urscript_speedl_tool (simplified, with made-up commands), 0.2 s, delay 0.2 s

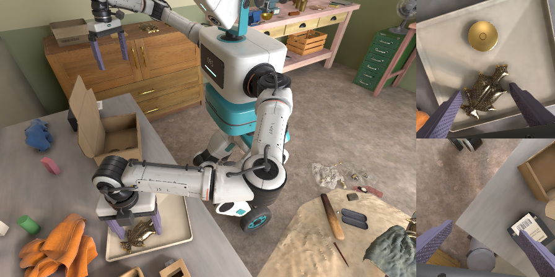R -423 394 947, -5 100 -3, -46 -5 -89, 128. L -198 608 279, 0 100 0, 99 0 11, 93. Base. Camera 1374, -1 67 74, 100 1 0

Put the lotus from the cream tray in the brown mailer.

right: speedl(in_tool([0.000, 0.000, 0.000, 0.00, 0.00, 0.00]), a=5)
right: rq_move(0)
left: speedl(in_tool([0.000, 0.000, 0.000, 0.00, 0.00, 0.00]), a=5)
left: rq_move(81)
set_base([0.000, 0.000, 0.00])
